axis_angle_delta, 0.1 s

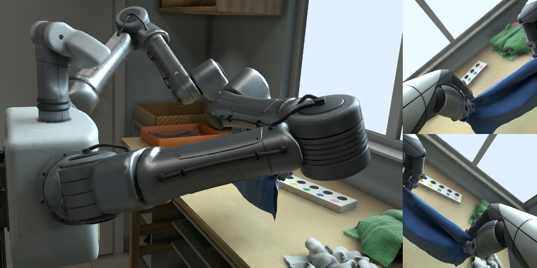R 551 -101 176, 0 0 -100, 100 -3 0, 0, tips 17 42 135, 26 56 136, 6 54 136, -11 51 132. L 559 83 177, 0 0 -100, -100 2 0, 0, tips 19 -54 132, 24 -69 134, 6 -62 136, -11 -63 132. Base. Camera -30 -917 517, 40 88 -25, 91 -41 5

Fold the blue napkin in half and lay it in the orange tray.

right position: 0.0 0.0 0.0; thumb: 0.3 2.3 -0.9; index: -0.4 -1.3 -0.6; middle: 0.0 -0.7 -0.4; ring: 0.0 0.1 0.0
left position: 0.0 0.0 -0.1; thumb: 0.1 -1.3 -0.6; index: 0.0 0.5 -0.2; middle: 0.0 0.8 -0.3; ring: 0.0 0.0 0.0
base: 0.0 0.0 0.0
